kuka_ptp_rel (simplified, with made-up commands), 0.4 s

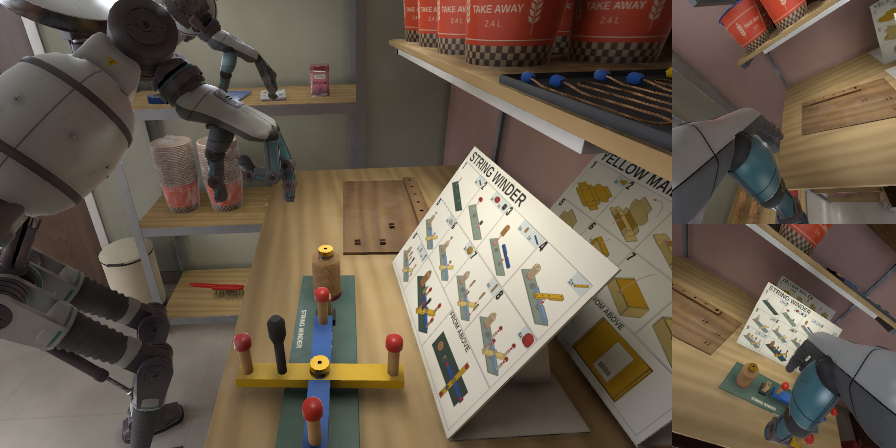R joints -28 67 97 139 79 -100 48, 386 -540 1155, 1 -1 -100, 87 -48 1, 60, tips 21 3 153, 21 113 155, 9 54 92. L joints 147 38 -82 135 86 -97 96, 508 15 1203, 0 0 -100, -100 0 0, 119, tips 21 14 152, 30 -130 154, 6 -130 154. Torso joints 402. Camera 270 -1134 1406, 35 81 -47, 91 -41 -2

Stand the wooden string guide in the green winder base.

R: PTP_REL {A1 0.66, A2 -1.65, A3 0.41, A4 1.63, A5 1.03, A6 -0.58, A7 -0.53}
